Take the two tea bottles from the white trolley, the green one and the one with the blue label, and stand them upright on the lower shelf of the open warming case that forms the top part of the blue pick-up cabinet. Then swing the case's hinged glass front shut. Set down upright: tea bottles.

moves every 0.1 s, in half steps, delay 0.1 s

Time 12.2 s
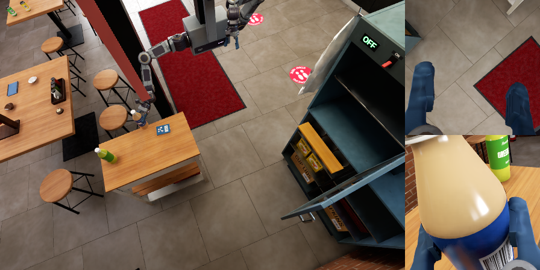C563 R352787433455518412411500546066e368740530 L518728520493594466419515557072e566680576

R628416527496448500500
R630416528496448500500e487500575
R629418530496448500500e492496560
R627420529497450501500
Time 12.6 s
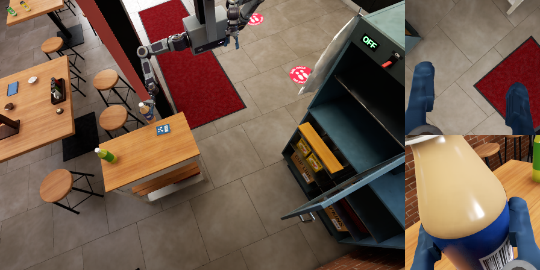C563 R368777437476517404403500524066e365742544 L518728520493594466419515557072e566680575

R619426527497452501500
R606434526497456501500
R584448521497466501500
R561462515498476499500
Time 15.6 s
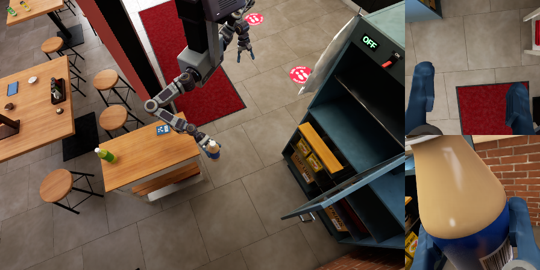C563 R492760353573516433432500426066e399741418 L540728488516594469401515494072e543680561

B549458587
B549458586
B548458585
B546460582
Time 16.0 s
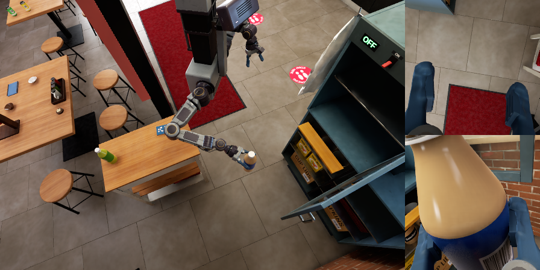C563 R541760338587516454453500412066e434741377 L552728480523594474406515470072e537680552

B544461579
B543463576
B540465572
B537467568
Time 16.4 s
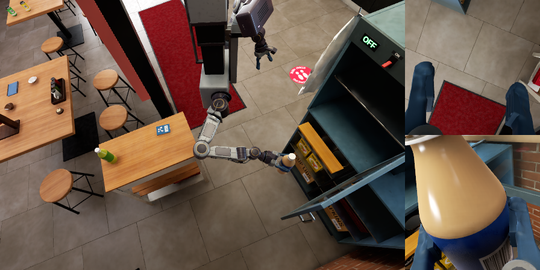C563 R582760336595516472472500404066e474741349 L564728477528594479414515451072e534680543

B534469562
B531471557
B528474550
B524478544
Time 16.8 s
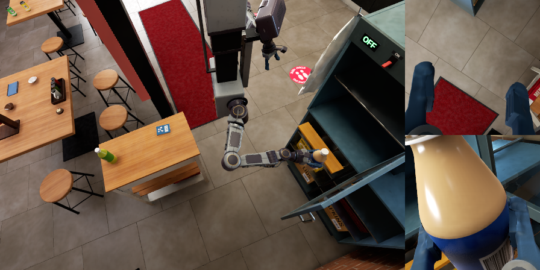C563 R624760341598516493493500400066e510741333 L576728476532594485426515434072e533680535

B521481538
B517484531
B513488523
B508492516
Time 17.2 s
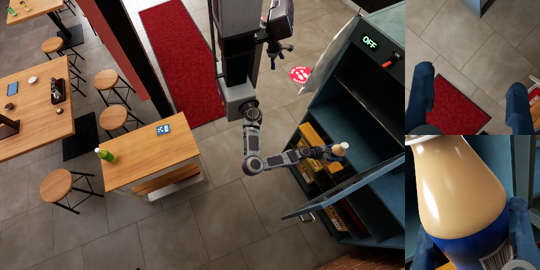C563 R645760348599516504504500400066e534741327 L583728477533594489434515426072e533680531

B504496509
hold
hold
hold
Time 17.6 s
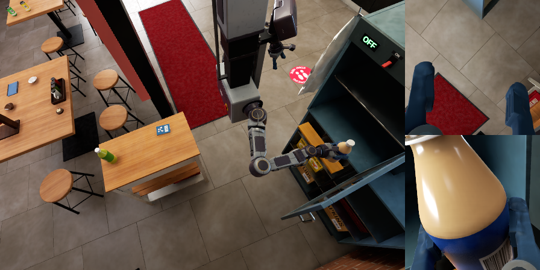C563 R651760351598516507508500400066e540741326 L585728477533594490437515424072e533680529

hold
hold
R513500514500496500500
R529502534500492500500
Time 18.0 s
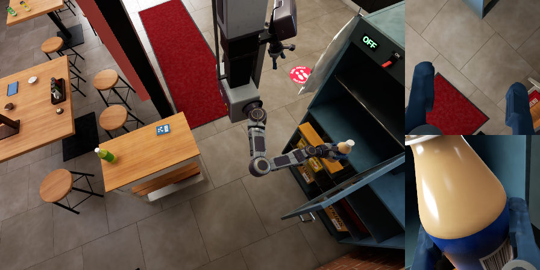C563 R651760351598516507507500400066e540741326 L585728477533594490437515424072e533680529

R553506560500488500500
R572508581500484500500
R585510596500480500500
R592510605500478500500
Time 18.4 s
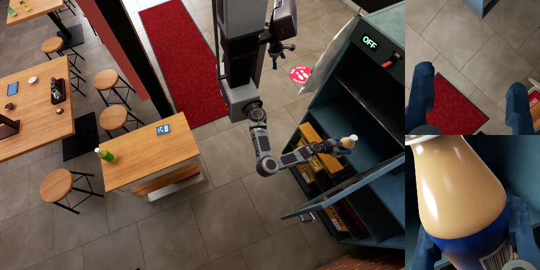C563 R659761360598516514514500401066e548740326 L585728477533594490437515424072e533680529

R593510608500478500500
R596510605500478500500
R599510593500482500500
R603512579
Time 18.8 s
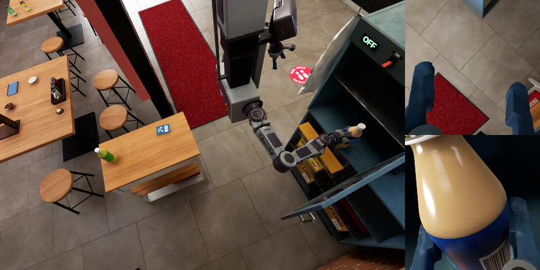C563 R674763376595516525526500403066e569737330 L585728477534594490437515424072e533680529

R602512562498494499500
R599512547
R582514531
R561516520
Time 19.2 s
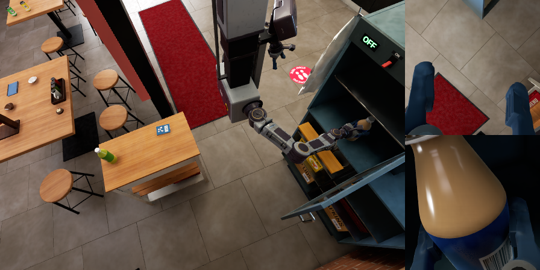C563 R690766386594516529530500405066e586736341 L585728477534594491437515424072e533680529

R535522511500500500500
R517526505500500500510
R506520501
R503512499
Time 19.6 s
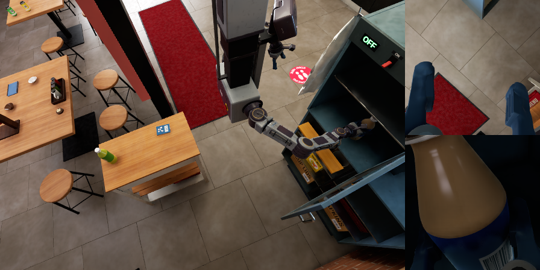C563 R696769388594516530530500405067e593737347 L585728477533594490437515424072e533680529

hold
R496504498
R479502493
R454500485
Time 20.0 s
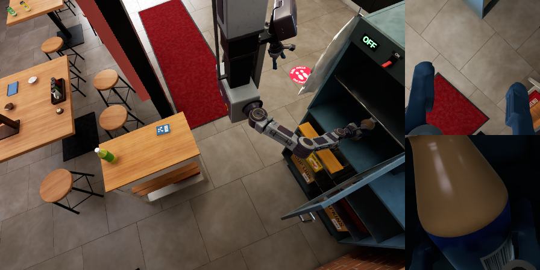C563 R696770388594516530530500405072e593738347 L585728477533594490437515424072e533680529

R427498477
R407498468
R398498464
R395504457500502500500
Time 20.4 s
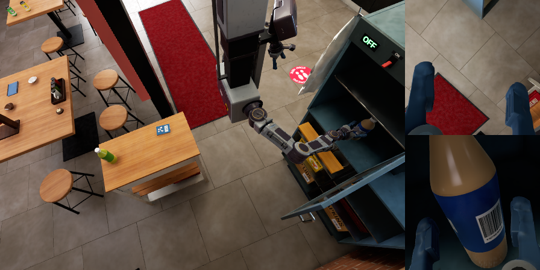C563 R685770384594516529530499404072e586737341 L585728477533594490437515424072e533680529

R396514442501514498500
R401524427501528498500
R407534414500538500500
R415540409502542501500
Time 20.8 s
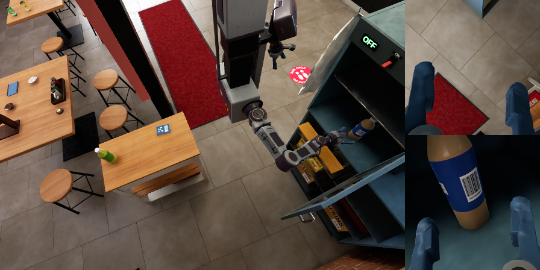C563 R669772375597515521522499402072e572738332 L585728477533594490437515424072e533680529

R433536419502538501500
R449530437500530500500
R469518461500520500500
hold
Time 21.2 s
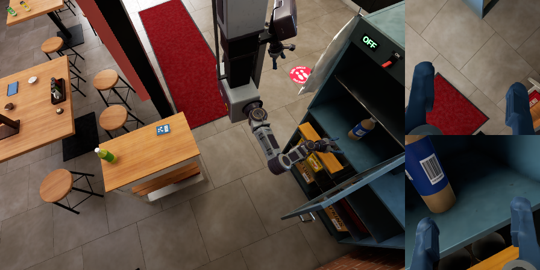C563 R658777363599516503503500400072e563740328 L585728477533594490437515424072e533680529

hold
hold
hold
hold
B499500497
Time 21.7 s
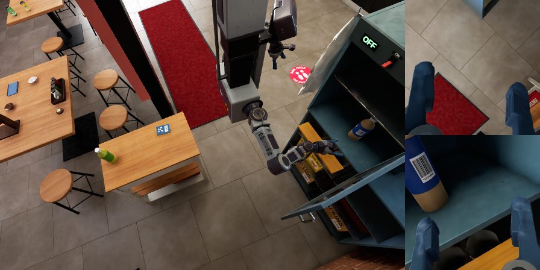C563 R657778361599516499499500400072e562740328 L585728477533594490437515424072e533680529

B498500492
B497500485
B497500479
B496500473
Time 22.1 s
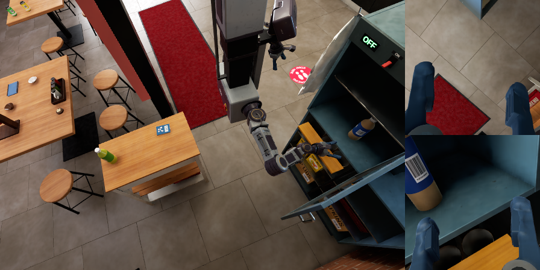C563 R654778358599516497497500400072e559740327 L585728475533594490435515425072e534680529

B494500468
B493500462
B492500457
B491500451
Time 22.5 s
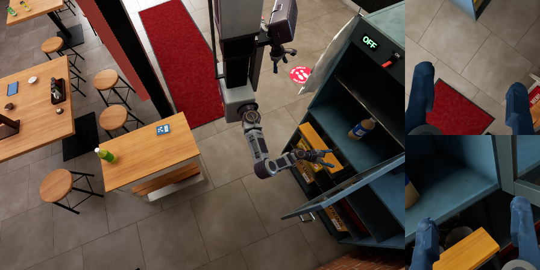C563 R642778344598516487487500401072e546740324 L585728468532594486427515433072e540680527

B490500446
B489500441
B489500437
B488500433
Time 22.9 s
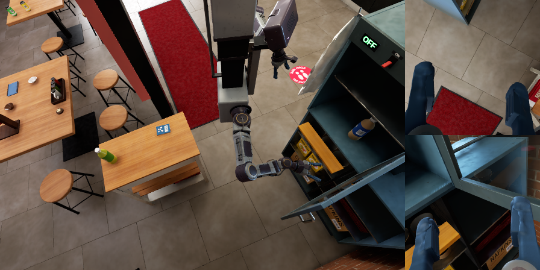C563 R621778325594516471471500404072e523740320 L585728456529594481418515445072e549680522

B487500429
B487500425
B486500422
B485500419
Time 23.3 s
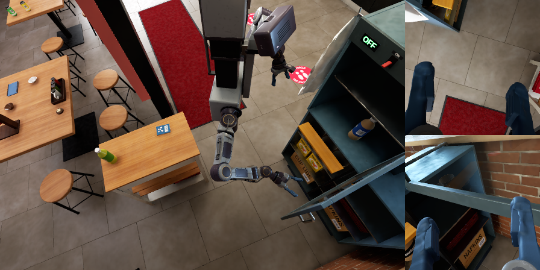C563 R588778305586516452452500413072e493740321 L581728441525594476408515464072e559680513

B485500417
B485500414
B485501413
B484501412
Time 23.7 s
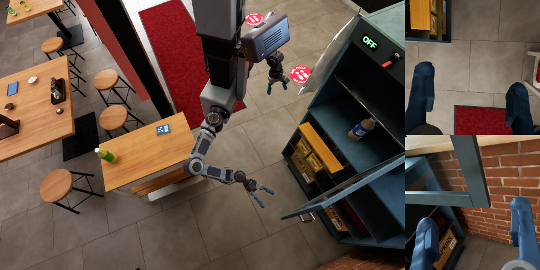C563 R553778293574516435434500425072e459740330 L574728427519594471402515484072e569680501

B484500411
B484500410
B484500411
B484501411
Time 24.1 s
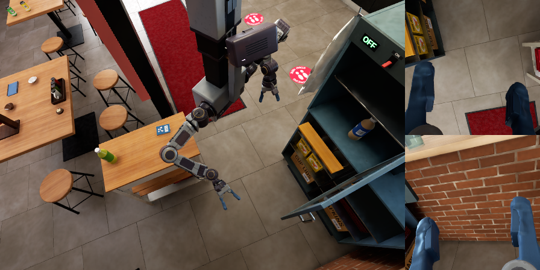C563 R500778288552516416415500447072e425740348 L560728411510594467402515513072e576680485

R500500500 B484501412
B484500413
B485500416
B485500418
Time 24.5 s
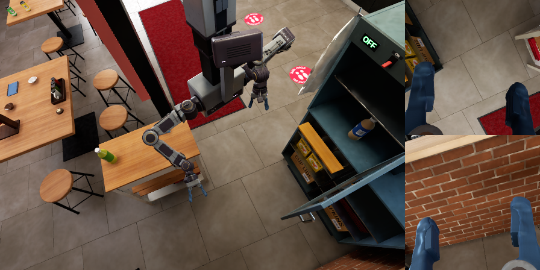C563 R456778298530516406405500470072e398740375 L544728401501594465408515537072e578680469

B485500420
B486500422
B487500426
B488500430
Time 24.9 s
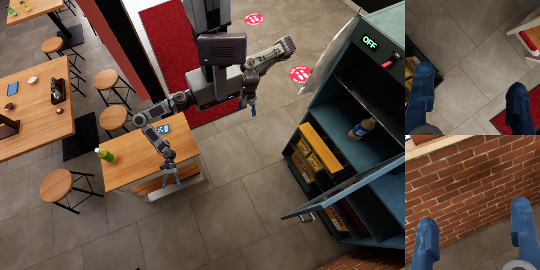C563 R418778315507516402400500493072e379740404 L528728396493594466419515557072e576680453

B488500434
B489500438
B489500443
B490500448
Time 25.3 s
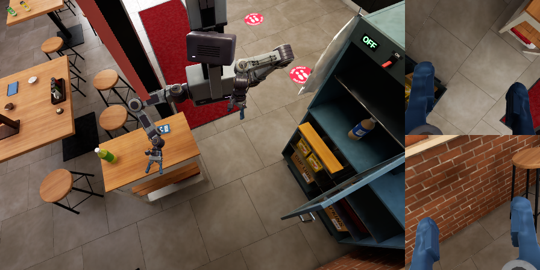C563 R394778333490516402400500510072e370740431 L516728394487594468430515570072e573680441

B491500453
B493500458
B494500463
B495500469
